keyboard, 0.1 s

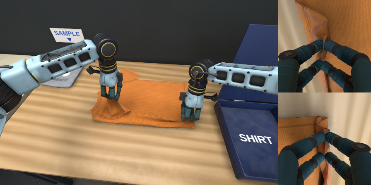R 208 511 302, -3 96 -27, -9 -27 -96, 0, tips 19 -6 131, 19 8 132, -19 8 132, -19 -8 132. L -109 441 367, -1 100 -9, 29 9 95, 0, tips 19 5 130, 19 -8 132, -19 -9 131, -19 0 128. Base. Head 6 49. Camera 1367, 0 75 66, 100 0 0

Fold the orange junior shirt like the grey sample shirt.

R> d1 f2 w3 k1 L> d1 f4 w8 e1
